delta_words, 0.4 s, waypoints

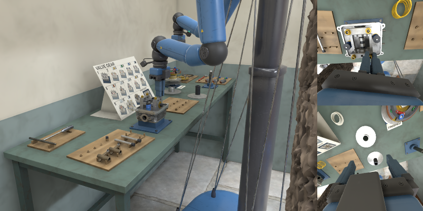R 126 219 1828, 0 100 0, 60 0 80, 94. L 5 329 1246, 0 100 0, 64 0 77, 9. Base. Camera 484, 0 30 95, 100 0 0

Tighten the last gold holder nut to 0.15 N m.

R right 0 L right 1 up 1 tipaway 0 open 15 B500500500
